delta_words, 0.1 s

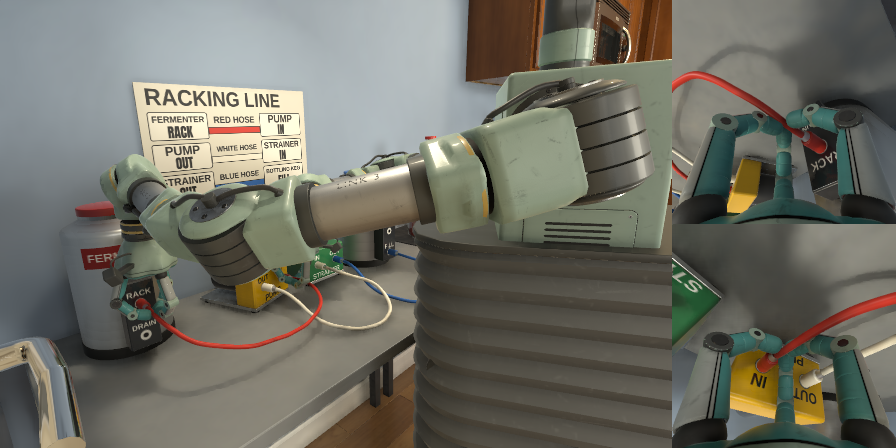R -121 364 880, -22 97 10, -44 0 -90, 3, tips 0 -11 130, 5 7 130, -6 6 131. L -332 304 607, -3 100 3, -89 -1 -45, 4, tips 0 12 132, 2 -8 130, -8 -5 132. Base. Camera 410, -1 24 97, 100 4 0

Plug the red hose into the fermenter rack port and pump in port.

R left 8 up 2 away 5 tipaway 0 close 3t500511493i488489488m513490488 L up 1 tipaway 0 close 4t500486491i492512489m516509487 B500500500
